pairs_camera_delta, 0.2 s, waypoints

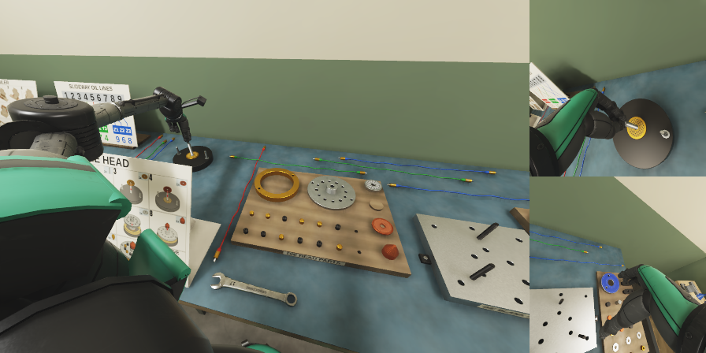R 637 -2 309, 3 75 66, 74 -46 49, 96, tips 15 -12 123, 21 106 124, 4 106 125, -13 107 122, -28 104 102. L -321 -158 813, 2 76 65, 37 60 -71, 0, tips 15 -42 124, 24 -50 125, 7 -50 125, -10 -41 61, -21 -40 55. Base. Head 38 39. Camera 518, -3 -76 -65

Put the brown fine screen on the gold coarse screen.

R: position x=+0 y=+0 z=+0 thumb thumb_x=+0 thumb_y=+0 thumb_z=+0 index index_x=+0 index_y=+0 index_z=+0 ring ring_x=+0 ring_y=+0 ring_z=+0 little little_x=+0 little_y=+0 little_z=+0 | L: position x=+12 y=-3 z=-5 grip=+28 thumb thumb_x=+0 thumb_y=+24 thumb_z=+1 index index_x=+2 index_y=-24 index_z=+2 middle middle_x=+1 middle_y=-21 middle_z=+2 ring ring_x=+0 ring_y=+1 ring_z=+3 little little_x=+0 little_y=+1 little_z=+3 | base forward=+0 left=+0 turn_left=+0.0
